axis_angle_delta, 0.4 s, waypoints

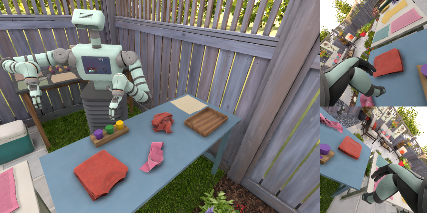R 419 -238 283, 0 0 -100, 94 34 0, 44, tips 12 11 104, 18 67 105, 4 68 105. L 469 173 241, 0 -1 -100, -98 17 -1, 44, tips 13 -11 104, 18 -68 105, 3 -67 105. Base. Camera 1215 363 775, -84 8 -53, 6 100 4

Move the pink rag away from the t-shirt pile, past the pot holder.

right position: 0.1 0.0 -0.1; rotation: 0.97 -0.07 0.24 0.7; gripper: 4.4; thumb: 0.0 0.0 0.0; index: 0.0 0.0 0.0; middle: 0.0 -0.1 0.0
left position: 0.1 -0.1 0.0; rotation: 0.77 0.64 -0.03 0.1; gripper: 4.4; thumb: 0.0 0.0 0.0; index: 0.0 0.1 0.1; middle: -0.1 -0.1 0.0
base: 1.7 -1.1 8.7
